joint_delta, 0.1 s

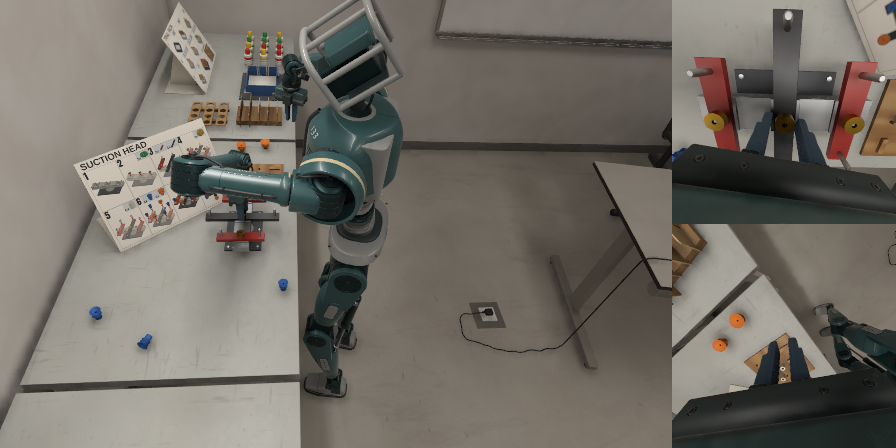R joints 83 94 -89 123 -93 84 -53, 321 -410 1044, 1 1 -100, -99 13 -1, 14. L joints 97 14 -122 109 -94 60 -81, 358 28 944, 1 1 -100, 9 -100 0, 33. Torso joints 505. Base. Camera -84 974 1970, 9 -69 -72, -97 -21 7

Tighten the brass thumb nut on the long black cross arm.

R501501502500502503499500 L499503505499505503799500 T498 B500500500
